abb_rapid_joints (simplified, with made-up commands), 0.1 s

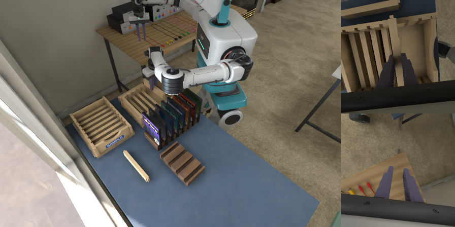R joints 91 74 -80 96 -88 101 -66, 435 -439 984, 0 0 -100, 100 -2 0, 25. L joints 95 15 -101 102 -92 71 30, 412 -26 891, 9 -14 -99, -85 -52 0, 17. Torso joints 354. Base. Camera 460 867 1693, -11 -63 -77, -98 18 -1
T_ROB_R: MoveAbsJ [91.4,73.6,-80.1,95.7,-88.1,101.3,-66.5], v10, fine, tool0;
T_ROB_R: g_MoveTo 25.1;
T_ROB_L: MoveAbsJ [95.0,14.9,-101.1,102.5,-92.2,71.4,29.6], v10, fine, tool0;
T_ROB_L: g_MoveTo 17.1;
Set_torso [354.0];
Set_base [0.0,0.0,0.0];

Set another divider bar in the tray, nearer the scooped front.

T_ROB_L: MoveAbsJ [94.6,15.5,-101.2,102.9,-92.2,71.1,29.4], v30, fine, tool0;
T_ROB_L: g_MoveTo 0.2;
